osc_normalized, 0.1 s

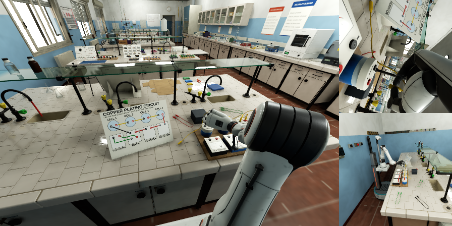R 651 -269 1070, 89 -32 -32, 37 92 10, 0, tips 24 50 154, 26 76 157, 9 64 89, -15 61 80, -31 59 72. Base. Camera 27 139 1599, 80 -15 -59, -18 -98 0

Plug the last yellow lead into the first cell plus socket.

[0.000, 0.000, 0.000, 0.000, 0.000, 0.000, 1.00, 0.000, 0.000, 0.000, 0.000, 0.000, 0.000, 0.000, 0.000, 0.000, 0.000, 0.000, 0.000, 0.000, 0.000, 0.000, 0.000, 0.000, 0.000]
